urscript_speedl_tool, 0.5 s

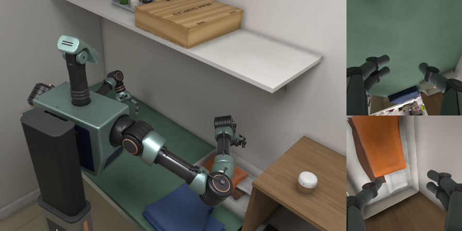R 327 1023 1166, 36 88 30, 68 -47 56, 79, tips 0 -48 146, 12 48 146, -12 48 147. L -200 1121 1567, 38 86 -35, 91 -27 32, 51, tips 0 34 145, 12 -33 147, -12 -34 147. Base. Camera 1243, 2 58 81, 100 -4 0

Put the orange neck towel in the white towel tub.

halt
